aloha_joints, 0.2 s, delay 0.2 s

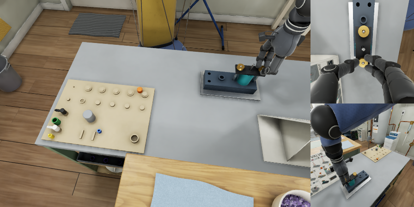R joints 107 -3 -121 69 -65 26 10, 876 159 147, 0 0 -100, -90 44 0, 13, tips 0 -19 176, 15 14 177, -15 18 178. Torso joints 674. Base. Camera 1214 -357 704, -47 11 -88, 26 96 -2
[1.862, -0.059, -2.113, 1.206, -1.134, 0.458, 0.174, 0.08, 0.000, -0.019, 0.176, 0.015, 0.014, 0.177, -0.015, 0.018, 0.178, 0.674, 0.000, 0.000, 0.000]

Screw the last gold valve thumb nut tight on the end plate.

[1.832, -0.046, -2.054, 1.190, -1.192, 0.416, 0.515, 0.00, 0.000, 0.000, 0.168, 0.015, 0.002, 0.172, -0.015, 0.002, 0.172, 0.673, 0.000, 0.000, 0.000]
